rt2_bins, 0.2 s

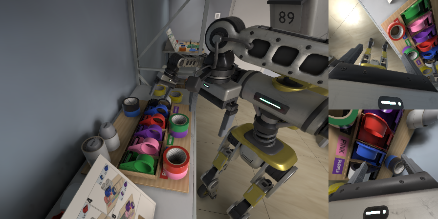R 329 -440 179, 49 -5 -87, 87 1 49, 95. L 402 -22 344, 0 0 -100, 0 -100 0, 110. Base. Camera 662 192 605, -41 -70 -59, -87 50 1

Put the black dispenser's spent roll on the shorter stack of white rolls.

0 111 117 123 152 128 112 34 128 128 128 128 128 128 0 128 128 128
